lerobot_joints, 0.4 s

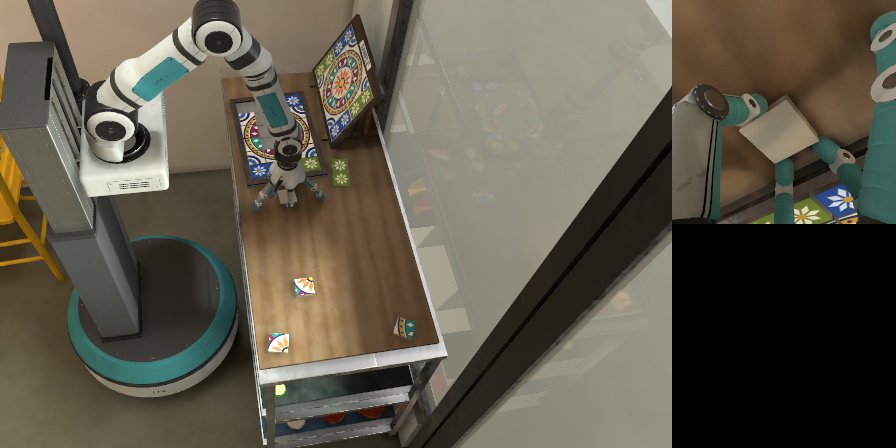R joints 2 41 121 1 17 -96, 483 -12 25, 0 0 -100, -6 100 0, 56, tips 0 -37 147, 98 -32 140, 21 28 147, -20 29 146, -99 -32 140. Torso joints 745. Base. Camera 299 -1087 1539, 17 52 -83, 98 -18 9
{"j1.pos": 1.8, "j2.pos": 41.4, "j3.pos": 121.1, "j4.pos": 0.5, "j5.pos": 17.3, "j6.pos": -95.5, "grip.pos": 35, "thumb_x.pos": 0.0, "thumb_y.pos": -36.6, "thumb_z.pos": 146.9, "index_x.pos": 98.1, "index_y.pos": -31.8, "index_z.pos": 140.1, "middle_x.pos": 21.4, "middle_y.pos": 28.4, "middle_z.pos": 146.7, "ring_x.pos": -20.4, "ring_y.pos": 28.8, "ring_z.pos": 146.3, "little_x.pos": -98.7, "little_y.pos": -31.9, "little_z.pos": 139.8, "t1.pos": 744.8, "forward.pos": 0.0, "left.pos": 0.0, "turn_left.pos": 0.0}

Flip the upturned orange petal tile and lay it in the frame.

{"j1.pos": 3.7, "j2.pos": 41.1, "j3.pos": 121.0, "j4.pos": 10.4, "j5.pos": 18.4, "j6.pos": -106.8, "grip.pos": 40, "thumb_x.pos": 0.0, "thumb_y.pos": -41.1, "thumb_z.pos": 146.9, "index_x.pos": 98.1, "index_y.pos": -31.9, "index_z.pos": 140.1, "middle_x.pos": 23.5, "middle_y.pos": 31.6, "middle_z.pos": 146.7, "ring_x.pos": -22.8, "ring_y.pos": 32.0, "ring_z.pos": 146.3, "little_x.pos": -99.0, "little_y.pos": -32.0, "little_z.pos": 139.6, "t1.pos": 744.8, "forward.pos": 0.0, "left.pos": 0.0, "turn_left.pos": 0.0}
